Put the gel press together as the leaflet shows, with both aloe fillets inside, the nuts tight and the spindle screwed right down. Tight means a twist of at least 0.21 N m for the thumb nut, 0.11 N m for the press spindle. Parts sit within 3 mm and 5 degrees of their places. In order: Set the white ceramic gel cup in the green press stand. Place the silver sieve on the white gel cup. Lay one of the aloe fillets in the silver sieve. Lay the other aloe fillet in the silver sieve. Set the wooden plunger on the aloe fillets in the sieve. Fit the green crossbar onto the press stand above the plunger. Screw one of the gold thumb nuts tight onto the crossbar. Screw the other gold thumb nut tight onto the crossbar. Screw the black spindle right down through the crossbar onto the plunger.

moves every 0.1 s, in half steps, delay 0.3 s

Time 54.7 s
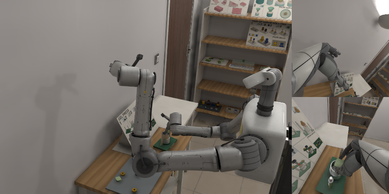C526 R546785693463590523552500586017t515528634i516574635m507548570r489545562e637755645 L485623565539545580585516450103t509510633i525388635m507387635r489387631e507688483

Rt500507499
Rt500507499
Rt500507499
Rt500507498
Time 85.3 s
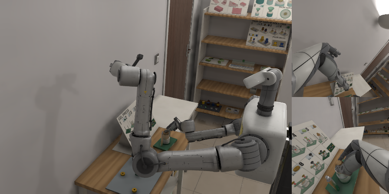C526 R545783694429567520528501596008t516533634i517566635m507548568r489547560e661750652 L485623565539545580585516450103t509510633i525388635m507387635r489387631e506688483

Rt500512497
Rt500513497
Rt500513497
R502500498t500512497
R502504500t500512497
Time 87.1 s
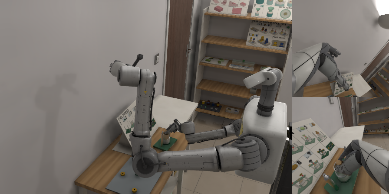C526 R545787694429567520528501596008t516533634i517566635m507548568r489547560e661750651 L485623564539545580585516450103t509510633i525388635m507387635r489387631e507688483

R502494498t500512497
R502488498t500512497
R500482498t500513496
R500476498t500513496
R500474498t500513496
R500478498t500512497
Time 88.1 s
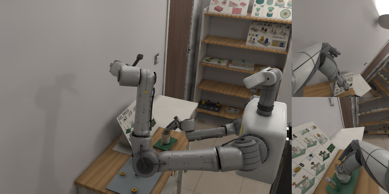C526 R545782694429567520528501596008t516533634i517566635m507548568r489547560e661749652 L485623565539545580585516450103t509510633i525388635m507387635r489387631e507688483

Rt500512497
Rt500512496
Rt500512496
R502502498t500512496
R502508498t500512497e495498503
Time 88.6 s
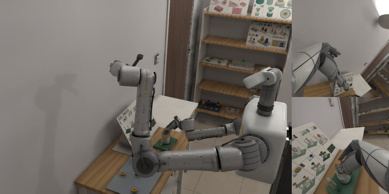C526 R545782694429567520528501596008t516533634i517566635m507548568r489547560e661749652 L485623565539545580585516450103t509510633i525388635m507387635r489387631e507688483

R503514496498498500500t500512497
R502514498t500512497
R502516498t500513497i501489497
R500514498t500513497
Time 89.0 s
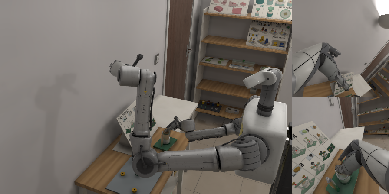C526 R545783694429567520528501596008t516533634i517566635m507548568r489547560e662749652 L485623565539545580585516450103t509510633i525388635m507387635r489387631e507688483

R500512498t500513497
R502506498t500512496
R503502496t500512496
Rt500512496i502488496
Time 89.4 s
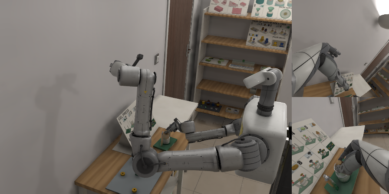C526 R545787694429568519527502596008t516534634i517567636m507548568r489547560e662750652 L485623565539545580585516450103t509510633i525388635m507387635r489387631e507688483

Rt500512496
Rt500512497
R500498498t500512497
R500494498t500512497
R500488498t500512497
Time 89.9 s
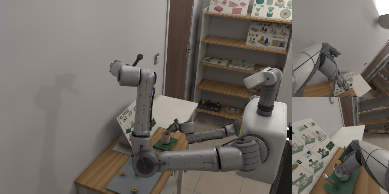C526 R545787694429567519527502596008t516533634i517566635m507548568r489547560e662750651 L485623564539545580585516450103t509510633i525388635m507387635r489387631e507688483

R502480500t500512497
R502476498t500512497
R502476498t500513497
R500478498t500513497
R500484498t500513496e493494509
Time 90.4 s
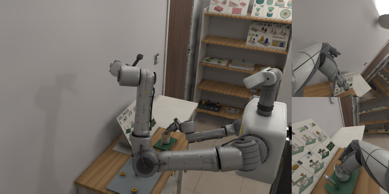C526 R545785694429568519527502596008t516533634i517566635m507548568r489547560e662750652 L485623565539545580585516450103t509510633i525388635m507387635r489387631e507688483

R500490498t500512496e493494507
Rt500512496e494498503
Rt500512497
Rt500512497
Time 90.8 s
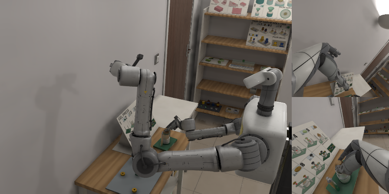C526 R545782694429568519527502596008t516533634i517566635m507548568r489547560e662749653 L485623565539545580585516450103t509510633i525388635m507387635r489387631e507688483

Rt500512497
R502500498t500512497
R502504498502502500500t500512497
R502510498t500512497
R500512498t500512497
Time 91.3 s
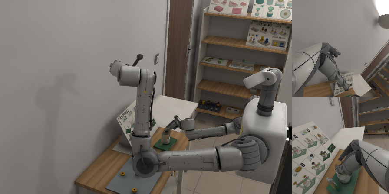C526 R545781694429568519527502596008t516533634i517566635m507548568r489547560e662748653 L485623565539545580585516450103t509510633i525388635m507387635r489387631e506688483

R500516498502500500500t500512497
R500518498t500512496
R502516498t500512496
R502510498t500512496
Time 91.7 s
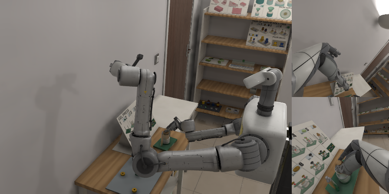C526 R545784694429567520528501596008t516533634i517566635m507548568r489547560e661749652 L485623565539545580585516450103t509510633i525388635m507387635r489387631e506688483

R502506498t500512497
Rt500512497
Rt500512497
Rt500512497
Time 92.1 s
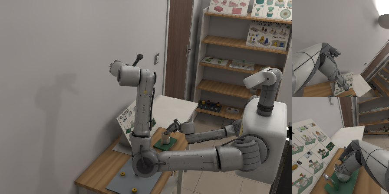C526 R545787694429567520528500596008t516533634i517566635m507548568r489547560e661751651 L485623565539545580585516450103t509510633i525388635m507387635r489387631e506688483

Rt500512497
Rt500506499i501494499
Rt500500499i500499500
Rt500499500i500501500
hold
Rt500499500i500501499
Ri500501500
Rt499497500i499504500
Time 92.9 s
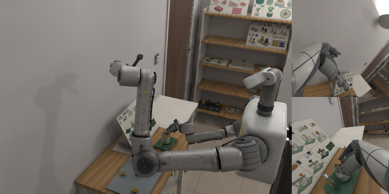C526 R545788694429567520528500596010t515531634i517567636m507548568r489547560e661751650 L485623564539545580585516450103t509510633i525388635m507387635r489387631e506688483

hold
Ri500503500m500500502r500498504
Rt500499500i500502500m500497505r500499505
Rr500498505
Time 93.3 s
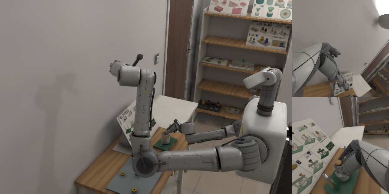C526 R545788694429567520528500596013t515530634i516570636m507548568r489547560e661751650 L485623565539545580585516450103t509510633i525388635m507387635r489387631e506688483

Rm500498504r500499503
Rm500500502
Rm500501501
R505494497m500501501
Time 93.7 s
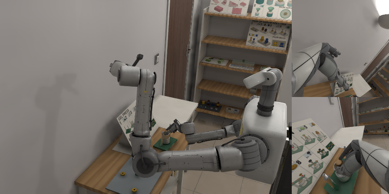C526 R545788694429567520528500596014t515529634i516573636m507545573r489545566e661751650 L485623565539545580585516450103t509510633i525388635m507387635r489387631e506688483

R511488493e505494507
R523478491m500500502r500499502e517490508
R536464487m500500502r500499504e531486508
R549454485m500500502e543482510
R555448483m500500502r500500503e547480511
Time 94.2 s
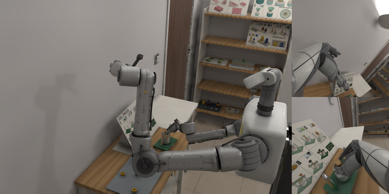C526 R547786694429567521528500596015t515528634i516573636m507546574r489545566e662750651 L485623565539545580585516450103t509510633i525388635m507387635r489387631e506688483

R549454485m500500502e541482508
R536464487m500500502e529484506
R521478493m499500502
R509490495m499500502
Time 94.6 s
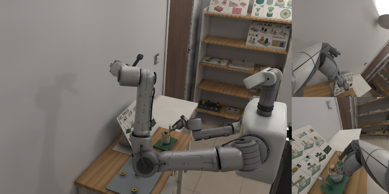C526 R557777691429567521528500596015t515528634i516573636m507546576r489544571e672747653 L485623565539545580585516450103t509510633i525388635m507387635r489387631e506688483

Rm500501502
hold
hold
Re494518483
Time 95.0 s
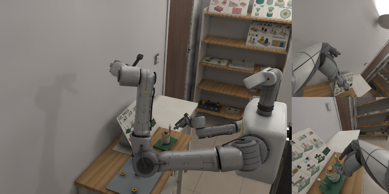C526 R560773690429567520528500596015t515528634i516573636m507546579r489544571e677744654 L485623565539545580585516450103t509510633i525388635m507387635r489387631e506688483

R500496498e490546452
Re484566427
Re475572416
Re468568413
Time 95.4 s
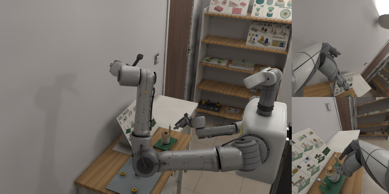C526 R560773690429567520528501596015t515528634i516573636m507547580r489544571e677746652 L485623565539545580585516450103t509510633i525388635m507387635r489387631e506688483

Re462562410
Re454556409
Re446550408
Re440544409
